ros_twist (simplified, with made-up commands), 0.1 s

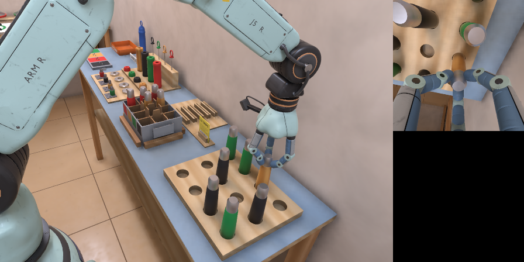R 427 -294 97, 0 0 -100, 79 -61 0, 18, tips 0 -17 146, 15 9 146, -15 8 146. Base. Camera -93 -438 518, 68 47 -57, 60 -80 5

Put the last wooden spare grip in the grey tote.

twist: {linear: {x: 0.002, y: -0.009, z: 0.071}, angular: {x: 0.00, y: 0.00, z: 0.00}}
gripper: {position: 0.004}
thumb: {thumb_x: 0.000, thumb_y: 0.000, thumb_z: 0.000}
index: {index_x: 0.000, index_y: 0.000, index_z: 0.000}
middle: {middle_x: 0.000, middle_y: 0.000, middle_z: 0.000}
cmd_vel: {linear: {x: 0.000, y: 0.000}, angular: {z: 0.00}}
